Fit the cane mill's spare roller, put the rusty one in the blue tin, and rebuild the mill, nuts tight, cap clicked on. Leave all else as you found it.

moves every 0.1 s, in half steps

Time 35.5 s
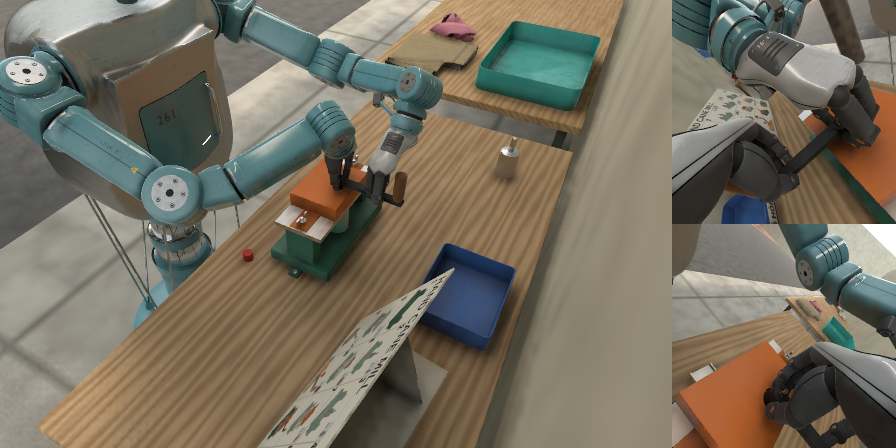C544 R502659446500600500533500594017t515528624i524561625m507560625e434628395 L522658434498600501549500587012t515466623i521439625m504438624e498623509

Rt502526491i498490496m499491495
Rt502523493
hold
Rt502523492
Rm499490496
Rt503524491i499489496m499490495
hold
R502494501t503526490i498488496m500489495 L500492500
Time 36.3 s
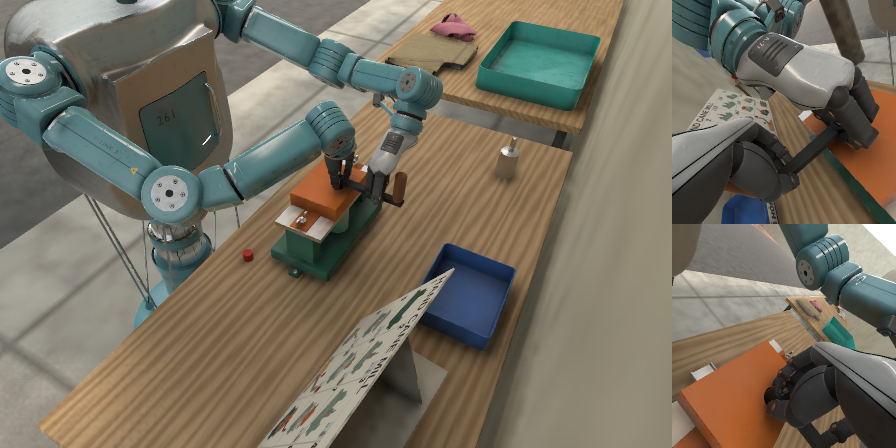C544 R502659446500600500533500594015t515531624i524562625m505560625e434628395 L522658434498600501549500587012t515466623i521439625m504438624e498623509

R499484502t503529489i497486495m500488494 L500482500t502477491
R499476502 L500476500
R499476502 L500474500
R499476502 L500470500
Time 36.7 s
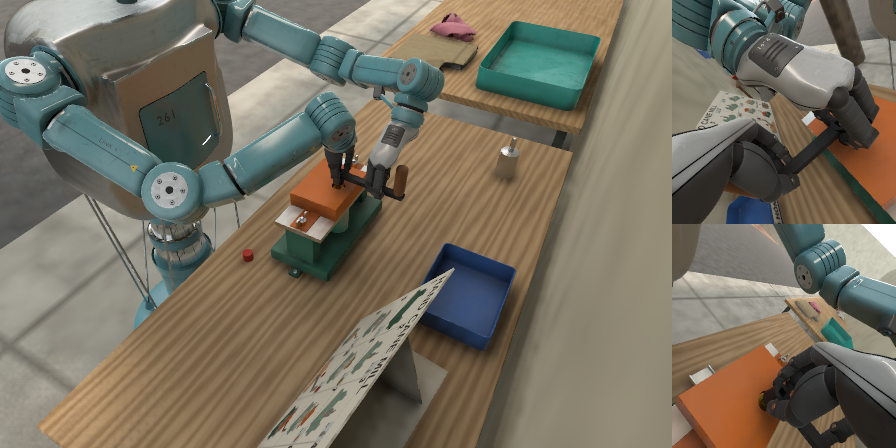C544 R502654446500600500533500594015t515531624i524562625m506560625e435627395 L522653434498600501549500587012t515466623i521439625m504438624e499622509

R499476502 L500470500
R499476502 L500472500
R500476500 L501474498
R500476500 L501472498
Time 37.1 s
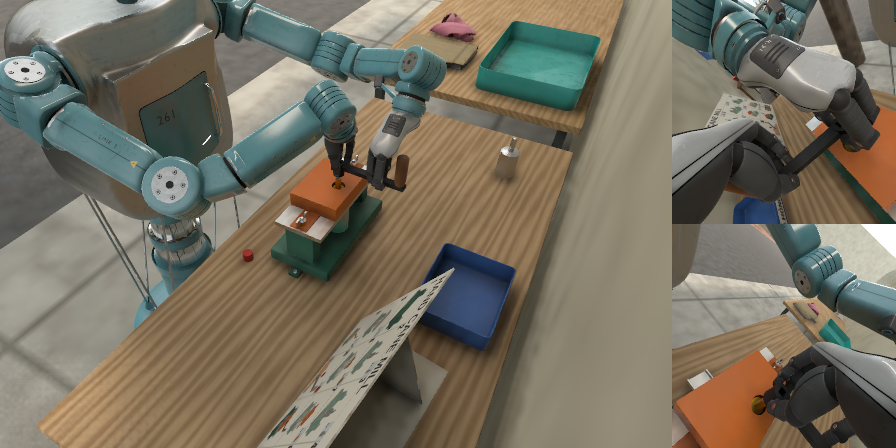C544 R502649446500600500533500594015t515531624i524562625m505560625e436624395 L522648434498600501549500587012t515466624i521439625m504439624e499619509

R500476500 L500472500
R499482502 L500478500
Rt501522492i498488496m500491496
Rt501520493i498489496m500492496 Lt502475490m501509496
Rt502523492i498487496m500490496
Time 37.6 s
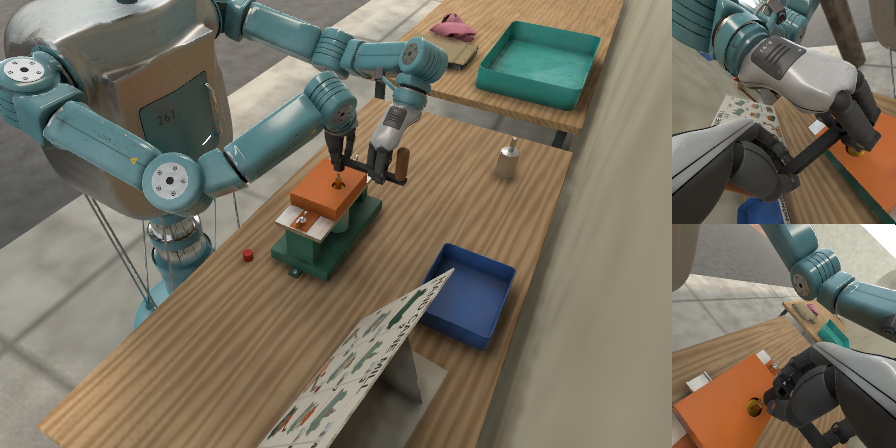C544 R502646446500600500533500594015t515531624i524562625m505560625e437622395 L522644434498600501549500587012t515466624i521439625m504438624e500617508

Rt502526490i498486495m500489495
Rt501513496i499493498m500494498
R498498499t500499500i499500500m500499500
Rt500499500i499501500m500501500
R500498500t500499500i500502500m500502500
Rt500499500i500502500m500502500
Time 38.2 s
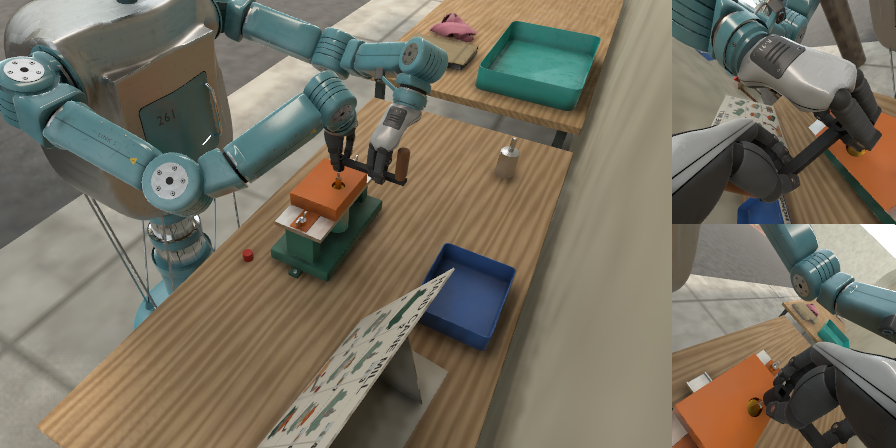C544 R502645446500600500533500594019t515528624i524564626m505562625e437622395 L522645434498600501549500587012t515466624i521439625m505438624e500617508

Rt500498500i500503500m500503500
Rt500492500i500508500m500510500
R500498500t500488500i500513500m500515500
R498478499t500487500i500513500m501515500
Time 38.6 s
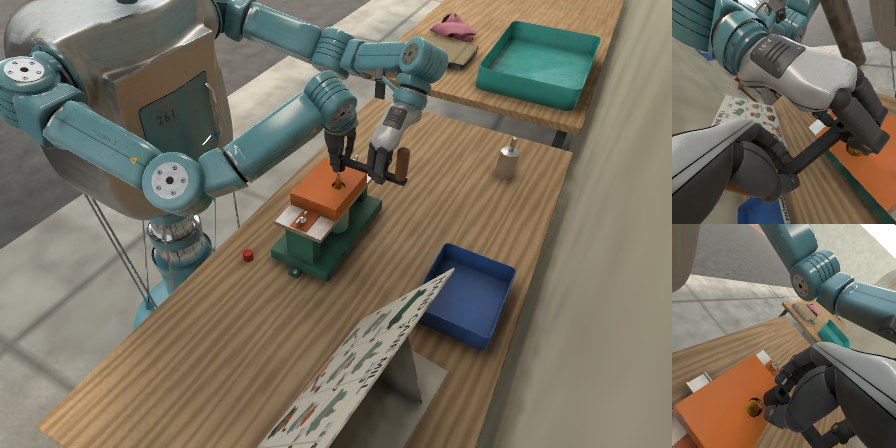C544 R502645446500600500533500594036t515521625i524572626m505571625e437622395 L522644434498600501549500587012t515466624i521439625m505438624e500617508

R497446497t500492500i500508500m501509500
R484442480500506500500 L500498504
R461468453500520500500 L502496512
R447502435500530500500 L502496520500498500500
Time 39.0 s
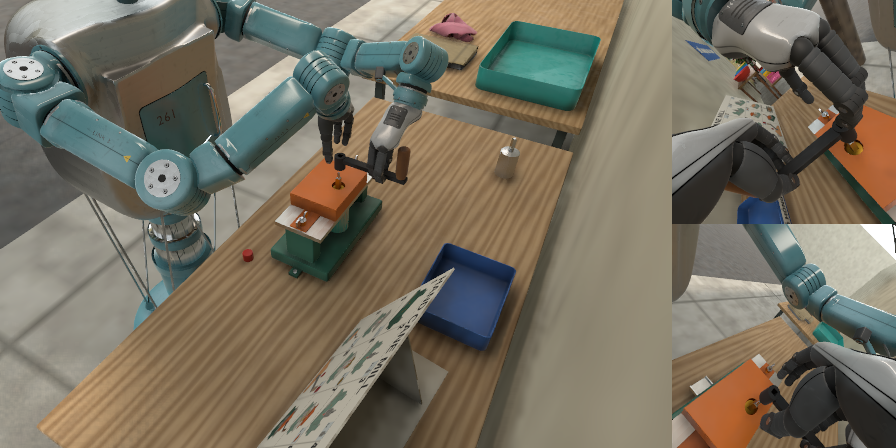C544 R499636443500600500537500593052t515514625i524580626m506580625e435619389 L523644435498600501549500587012t515466624i521439625m505438624e500617509

R442528430500532500500e432540424 L501496529
R446546436500532500500 L505496541501498503500
R454562444499530502500 L505496550501496503500
R461566453501528503500 L506494559
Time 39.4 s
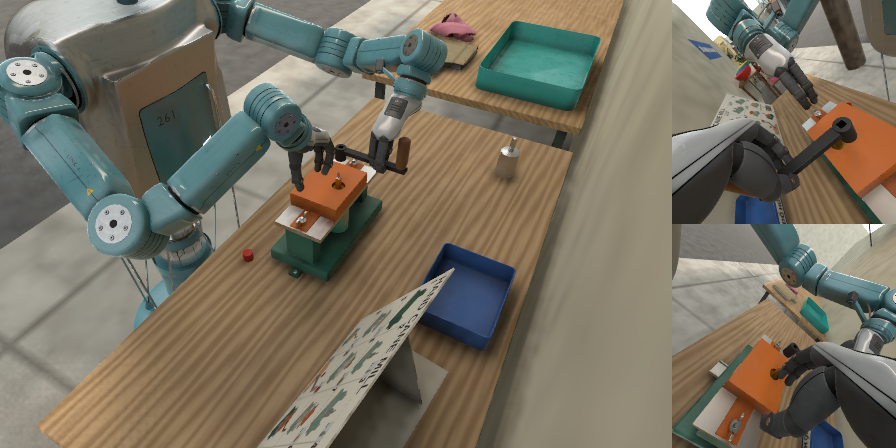C544 R486645427500600500560500580052t515513625i524580626m506580625e419629375 L523644444497600501547500588012t515466624i521439625m505438624e501620517

R468560463502524501500 L507494566501496503500e507506561
R478542474500516500500 L510494576501494503500
R489520489 L510494584501494503500
R498504499500502500500 L511494589503494503500
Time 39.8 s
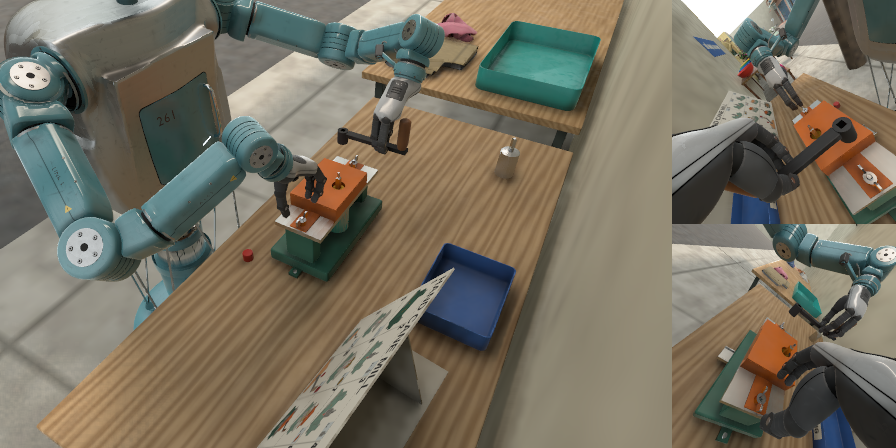C544 R481654421500600500570500572052t515513625i524580626m506580625e409635371 L525643460496600502544500590012t515466624i521439625m505438624e502622531

L510494591503494503500
L510498591501496503500
L511506589501494503500
L511516589501494503500
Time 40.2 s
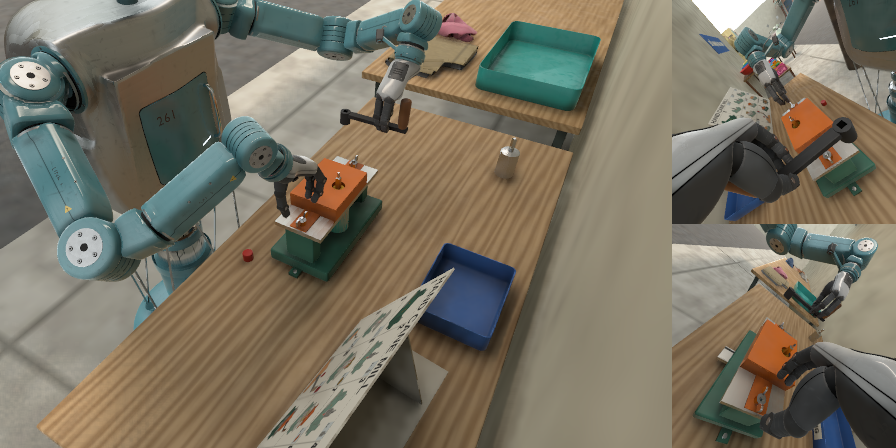C544 R482654421500600501570499571052t515513625i524580626m506580625e409635371 L528643479494600502539500592012t515466624i521439625m505438624e500623547

L509526586501494503500
L509536582501494503500
L510546576503494503500
L509552573503494503500
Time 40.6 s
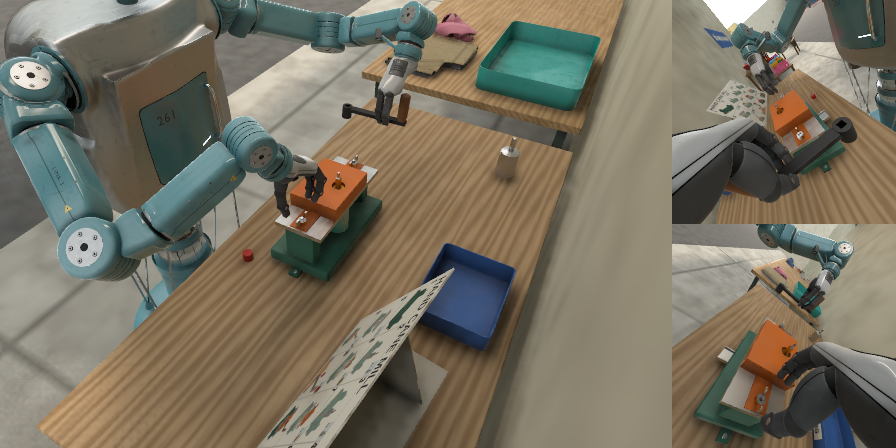C544 R482654421500600500570500571052t515513625i524580626m506580625e409635371 L530651497492600503535500594012t515466624i521439625m505438624e495626561

L509554571501494503500
L509554573501494503500
L509554573501494503500
L507556570501494503500
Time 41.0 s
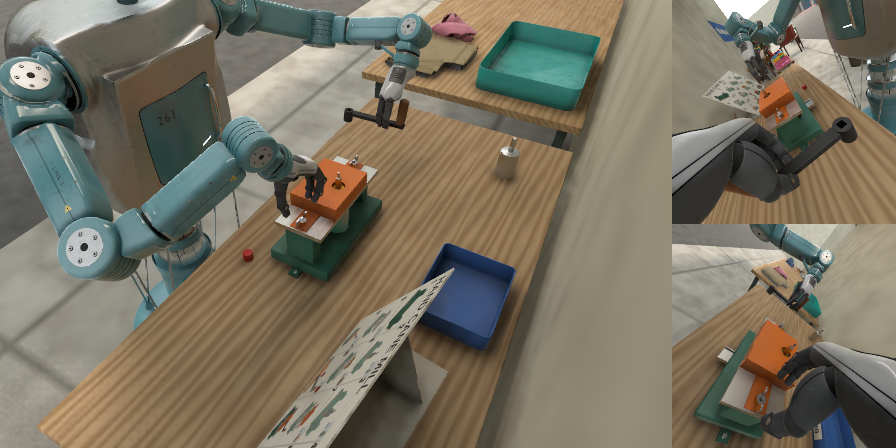C544 R482654421500600500570500571052t515513625i524580626m506580625e409635371 L531663513490599503531501595012t515466624i521439625m505438624e489627571

L507556570502494501500
L507554570504494502500
L508552568504494502500t504475490e484496522
L507552557501496503500e488498512
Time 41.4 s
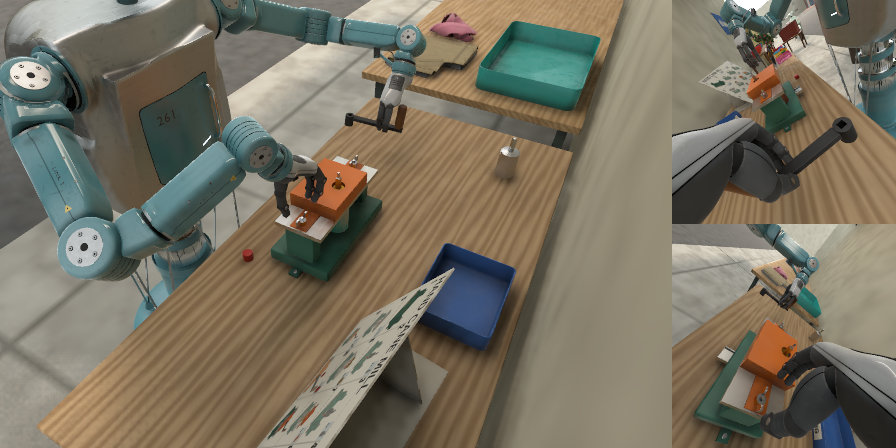C544 R482654421500600500570500571052t515513625i524580626m506580625e409635371 L533675528488599503526500596012t515466624i521439625m505438624e484627576

L504552543
L503548525502498501500
L501542513
L500530504
